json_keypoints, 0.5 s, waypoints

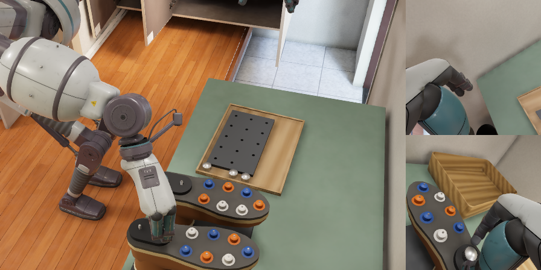R 674 -758 202, 0 0 -100, 56 -83 0, 17, tips 21 32 153, 23 84 155, 9 54 93. L 759 -24 347, 0 0 -100, -100 0 0, 119, tips 22 14 152, 30 -130 154, 6 -130 154. Base. Camera 922 -1332 1052, -19 70 -69, 97 26 0
{"right": {"points": [674.4, -757.6, 321.8, 664.0, -742.4, 201.8, 684.4, -772.9, 201.8], "thumb": [21.4, 32.0, 153.4], "index": [22.5, 84.3, 155.1], "middle": [9.0, 53.8, 92.6]}, "left": {"points": [759.5, -24.2, 466.6, 689.9, -24.3, 346.7, 828.9, -24.3, 346.5], "thumb": [21.5, 13.6, 151.9], "index": [29.9, -129.6, 153.6], "middle": [5.8, -130.2, 154.5]}, "base": [0.0, 0.0, 0.000]}

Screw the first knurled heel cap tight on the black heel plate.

{"right": {"points": [676.2, -758.9, 321.0, 658.8, -753.8, 201.0, 695.0, -762.5, 201.1], "thumb": [21.2, 32.2, 153.7], "index": [22.1, 84.1, 155.1], "middle": [8.9, 53.9, 92.8]}, "left": {"points": [760.3, -24.3, 466.0, 690.6, -24.2, 346.1, 829.6, -24.2, 345.8]}, "base": [0.1, -0.1, 0.000]}
